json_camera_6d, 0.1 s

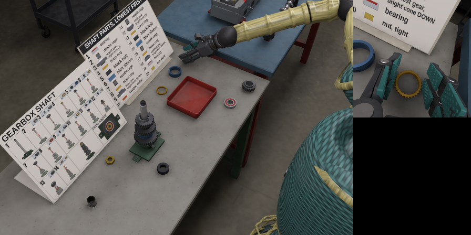R 46 -286 1780, -73 22 65, 32 -73 60, 47. Base. Camera 1223, 0 -64 -77
{"arm": {"position": [0.046, -0.286, 1.780], "rotation": [-0.604, -0.651, -0.460, 0.323, -0.728, 0.605], "gripper": 0.047}, "base": [0.000, 0.000, 0.000]}

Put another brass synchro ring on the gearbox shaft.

{"arm": {"position": [0.045, -0.296, 1.763], "rotation": [-0.604, -0.650, -0.461, 0.323, -0.728, 0.605], "gripper": 0.032}, "base": [0.000, 0.000, 0.000]}
